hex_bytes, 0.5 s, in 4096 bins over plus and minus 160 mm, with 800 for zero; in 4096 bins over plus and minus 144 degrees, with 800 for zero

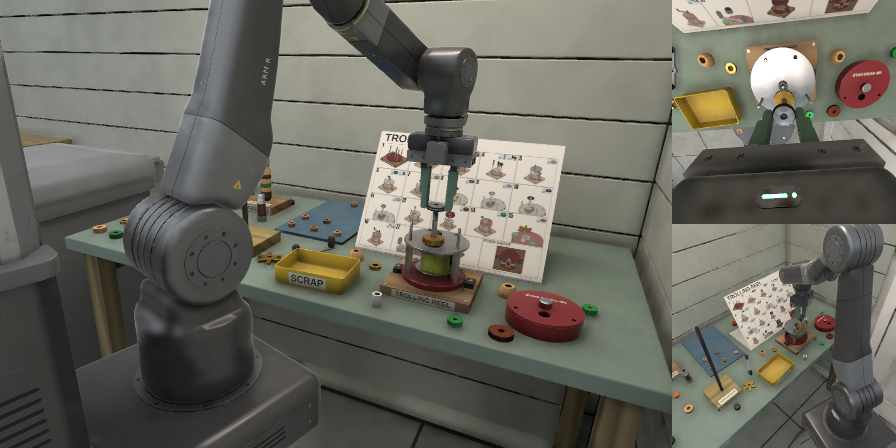R 186 235 795, 0 100 0, 90 0 -44, 33. Base. Camera 417, 1 33 94, 100 -2 0

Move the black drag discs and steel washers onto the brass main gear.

7F57EE8677E3802800FFF800800800
